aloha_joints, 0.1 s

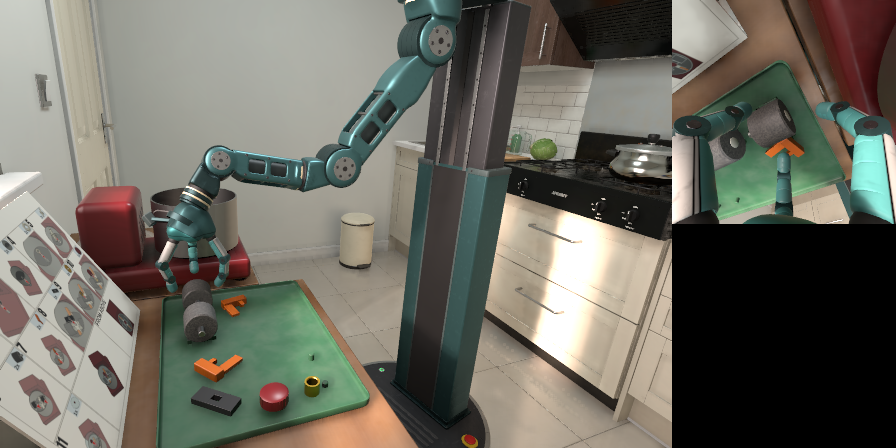R joints 15 31 69 21 -65 147, 601 -103 71, 0 0 -100, -97 -26 0, 84, tips 0 -51 152, 44 25 152, -43 25 152. Torso joints 704. Base. Camera 824 664 445, -58 -75 -31, -80 60 4
[0.261, 0.539, 1.198, 0.362, -1.137, 2.566, 0.57, 0.000, -0.051, 0.152, 0.044, 0.025, 0.152, -0.043, 0.025, 0.152, 0.704, 0.000, 0.000, 0.000]

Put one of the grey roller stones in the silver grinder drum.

[0.261, 0.537, 1.130, 0.375, -1.069, 2.537, 0.57, 0.000, -0.051, 0.152, 0.044, 0.025, 0.152, -0.043, 0.025, 0.152, 0.704, 0.000, 0.000, 0.000]
